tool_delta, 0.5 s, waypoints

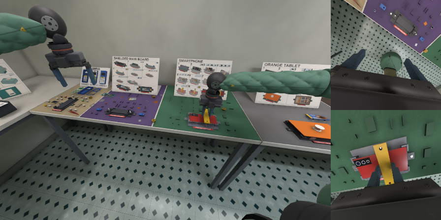R 247 428 508, 0 100 1, 98 0 -18, 30. L -386 207 464, 0 100 0, 98 0 17, 110. Base. Camera 485, 0 62 79, 100 0 0

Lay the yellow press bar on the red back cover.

R500500512500500500497 L500500500 B500500500
